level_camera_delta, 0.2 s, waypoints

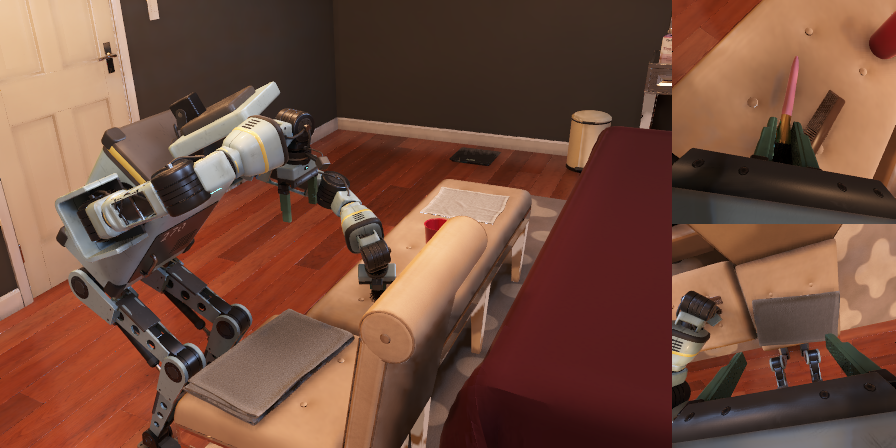R -110 615 1430, 0 100 0, -47 0 -88, 110. L 95 1020 1713, 7 85 53, 100 -2 -9, 20. Camera 1546, -2 42 91, 100 4 0

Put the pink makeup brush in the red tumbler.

R500500500 L508459509491495496494
